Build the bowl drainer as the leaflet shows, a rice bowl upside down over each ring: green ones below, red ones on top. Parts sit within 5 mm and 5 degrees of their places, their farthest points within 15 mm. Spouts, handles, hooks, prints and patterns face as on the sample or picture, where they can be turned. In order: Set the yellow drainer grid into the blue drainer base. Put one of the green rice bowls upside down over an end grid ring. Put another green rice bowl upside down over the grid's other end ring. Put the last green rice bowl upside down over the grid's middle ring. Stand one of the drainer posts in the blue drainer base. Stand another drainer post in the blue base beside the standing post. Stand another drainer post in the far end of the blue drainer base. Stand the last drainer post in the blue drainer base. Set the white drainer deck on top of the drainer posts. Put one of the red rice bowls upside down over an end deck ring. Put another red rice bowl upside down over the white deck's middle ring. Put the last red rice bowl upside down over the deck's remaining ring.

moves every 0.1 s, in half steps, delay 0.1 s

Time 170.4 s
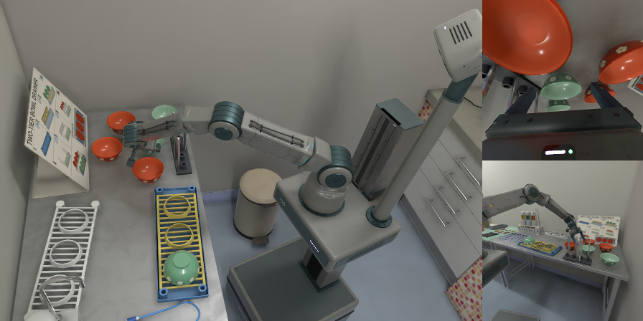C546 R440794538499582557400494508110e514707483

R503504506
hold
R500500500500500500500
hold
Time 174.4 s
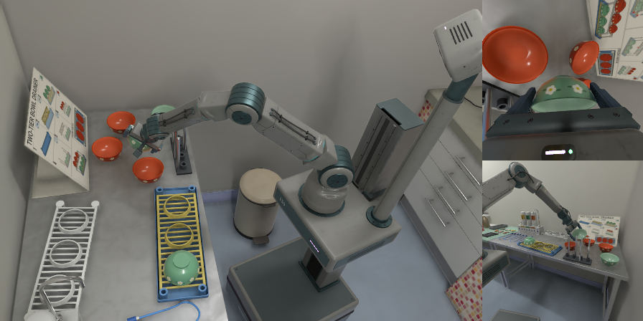C546 R437780527457579543417447514107e527680475

R518478388457490545500
R520482387450488542500
R527488388445486537500
R531492390442484532500e523478565
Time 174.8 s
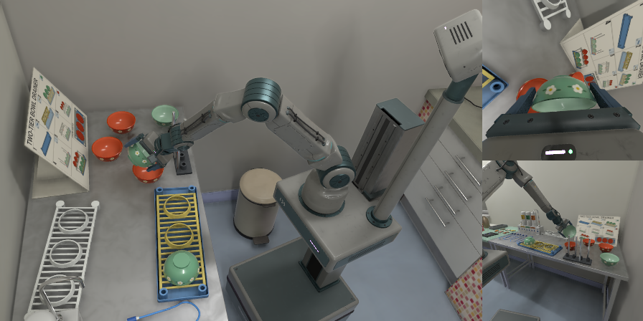C546 R441775503428568516438428529107e536670469

R537498389437484526500
R543502390434484521500
R547506391434482515500
R552510392435480509500
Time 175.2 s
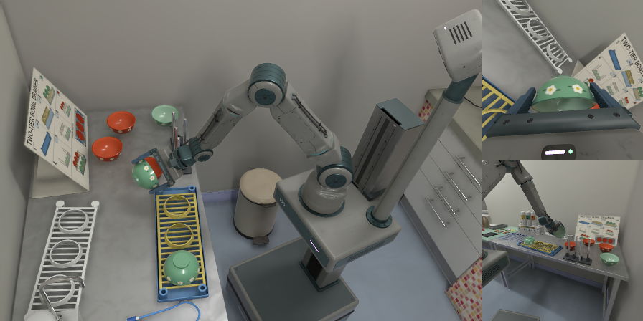C546 R449775479416551480448435555107e539668482

R556516398434480505500
R561518399433480501500
R563522403435478498500
R564524409439478496500
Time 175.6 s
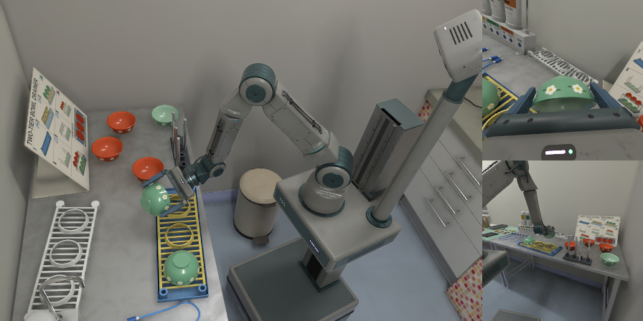C546 R461778457419530449441465573107e532676491

R553520427448482494500
R540516445461484494500
R526510463475488496500
R513506482488494498500
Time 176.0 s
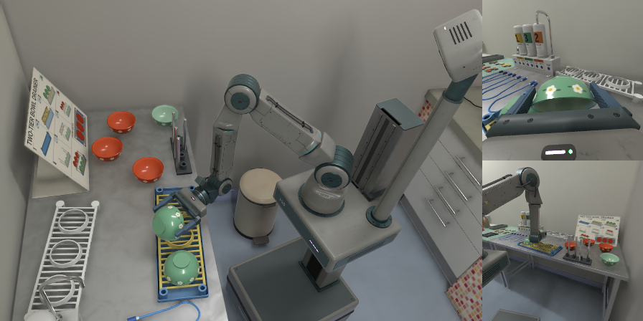C546 R472782441428510431430495571107e524690497

R505502493
hold
R500500500
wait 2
R498510502
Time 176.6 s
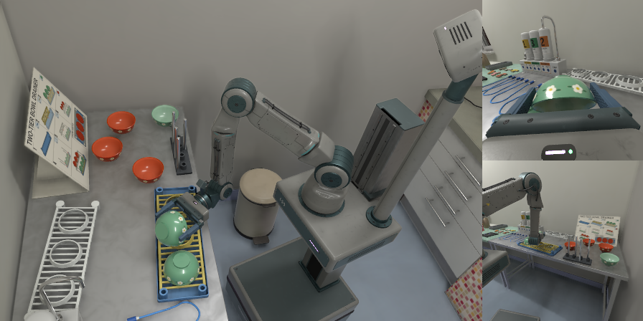C546 R474783438430507428428500570107e522693498

R498520502
R498526502
R500528502
R500524502
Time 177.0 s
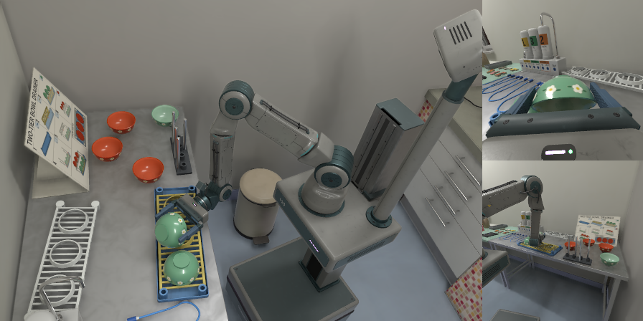C546 R474786439430507428428500570107e521697499

R500518500
R500510500
hold
hold
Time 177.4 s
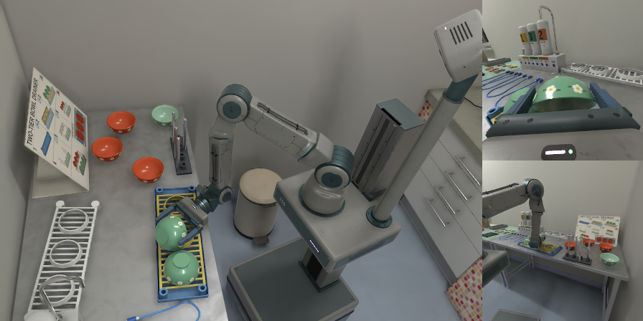C546 R474790439430509429428500570107e520699499

R500502500496498503500
hold
hold
R505506505502500500508
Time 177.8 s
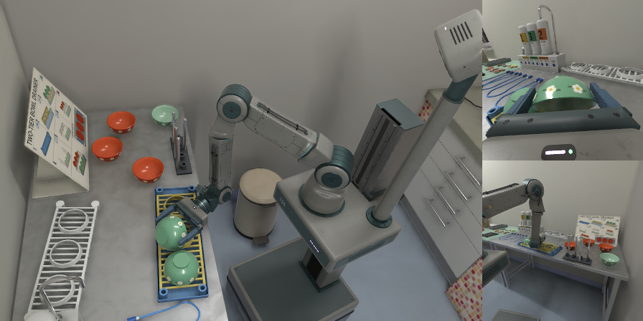C546 R474790439431509429428500570107e520700499

R510510511505500495500
R515516516509498492500
R517522518514498488508
R516522514514500486500
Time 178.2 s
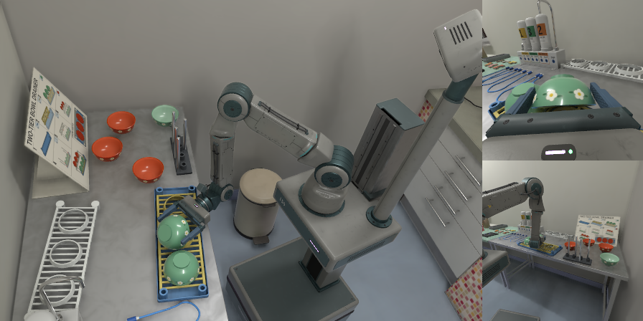C546 R476792441431515429428500570108e520698499

R516522514514500486500
R512524512516500485500
R512524512516500485500
R512526510516500485500
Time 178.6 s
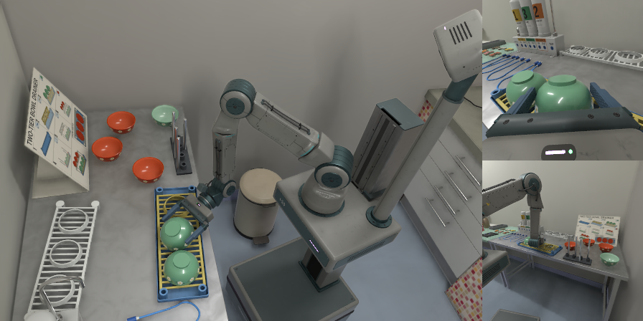C546 R479797444433527431428500570108e522694497

R509524509514500486500
R505520507512500488500
R503514506509500492500
hold
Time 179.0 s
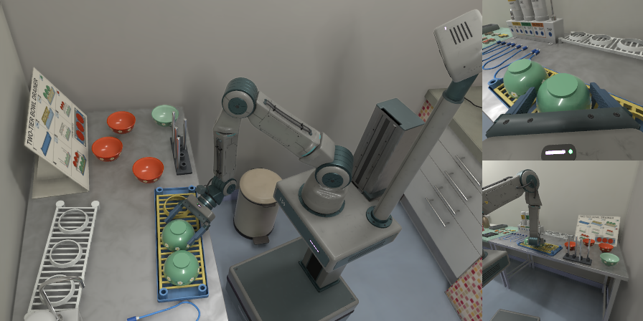C546 R481801446436541435428498569108e523691494

R503510504
hold
hold
R502508502499502492500
hold
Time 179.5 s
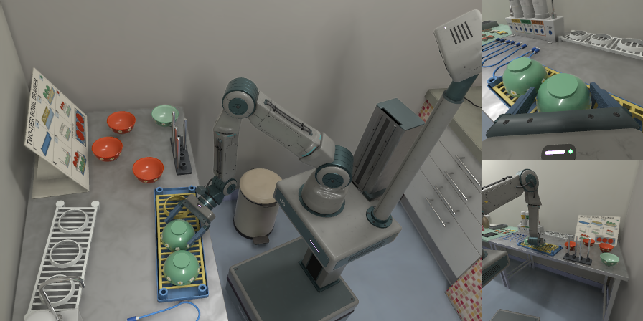C546 R481801446436542435428497569108e523690493

hold
R502510502497502494510
hold
R500506502
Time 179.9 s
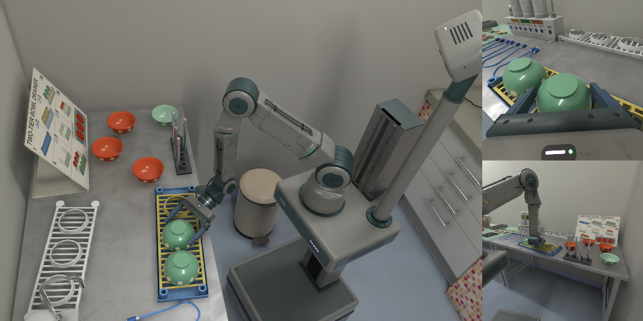C546 R481801446437542435428498569108e523690493

R500502500500500498500
hold
hold
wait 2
R498488500
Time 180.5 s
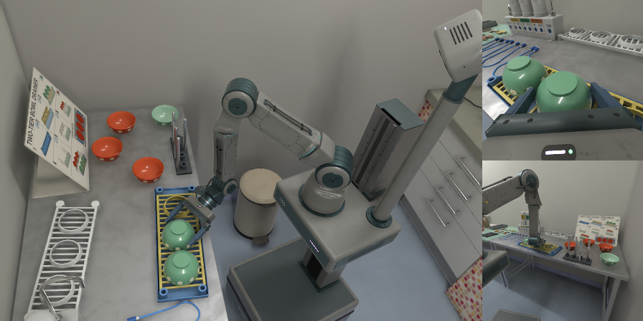C546 R481802446437543435428499569110e523690494

R498470502
R501446504500498500500
R503432508503496504500
R504432524506492511500
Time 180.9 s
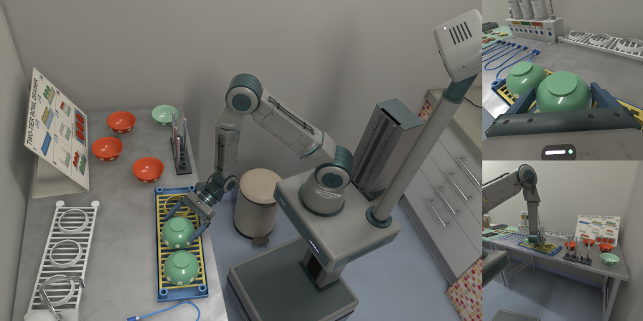C546 R481796447438543435428499569110e527684493

R507442543509486519500
R513454569513478530500
R519466590519474542500
R519474602524474547500
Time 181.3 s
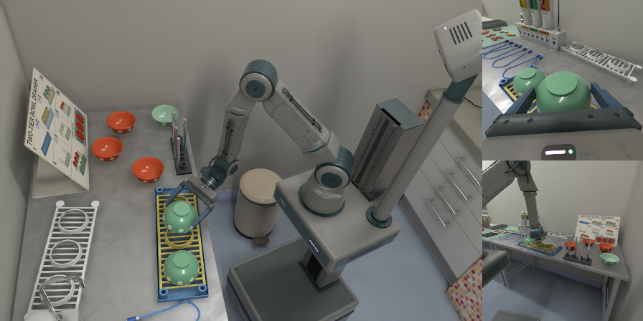C546 R482785453438541432423488563110e535674497

R519480608526476548500
R522484614530478548500
R523488620532482549500
R524492624535486551500
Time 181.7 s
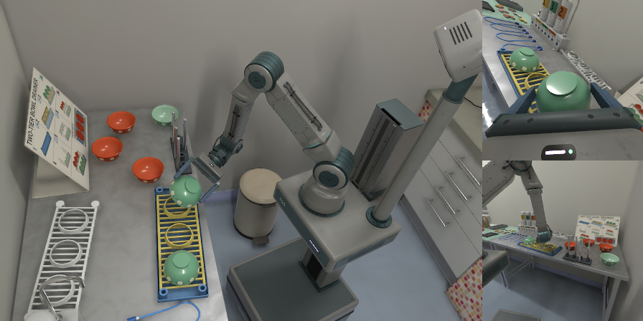C546 R488779479439532428425446539110e540675509

R524496626537488551500
R522496626538490549500
R522498626540494546500
R522502624540494546500
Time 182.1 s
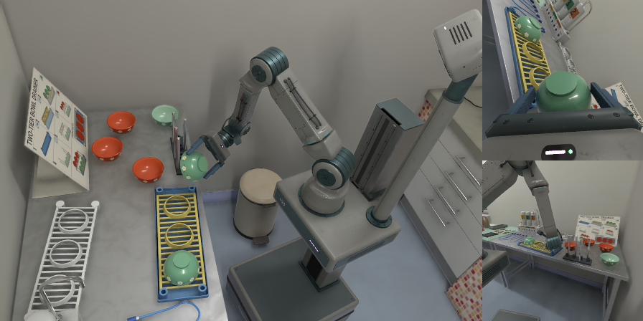C546 R492778503436529429445418516110e545678521

R520504622542494546500
R511506620544496544500
R504510615545498541500
R494514612547500539500
